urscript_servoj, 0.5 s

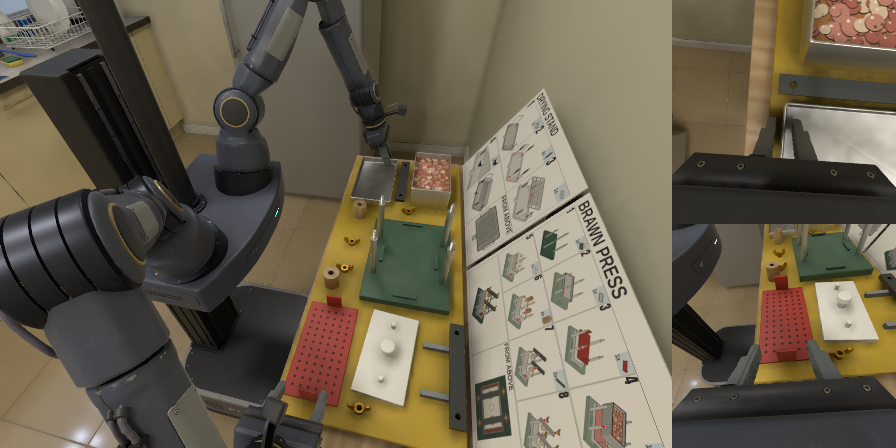R joints 37 43 -15 86 32 84 27, 384 -361 81, -1 82 -57, 100 1 0, 60. L joints 15 31 -24 116 48 10 98, 423 401 34, 35 1 -94, 1 -100 0, 21. Torso joints 541. Base. Camera 514 -541 665, -20 69 -70, 97 24 -5
servoj([0.6398, 0.7516, -0.2683, 1.4990, 0.5551, 1.4615, 0.4635]) # right
rq_move(116) # right
servoj([0.2627, 0.5432, -0.4256, 2.0177, 0.8339, 0.1787, 1.7182]) # left
rq_move(207) # left
set_torso([0.541])
set_base([0.000, 0.000, 0.0000])

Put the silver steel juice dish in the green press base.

servoj([0.2317, 0.5328, -0.4577, 2.0199, 0.8227, 0.1949, 1.7360]) # left
rq_move(255) # left
set_base([0.000, 0.000, -0.0003])
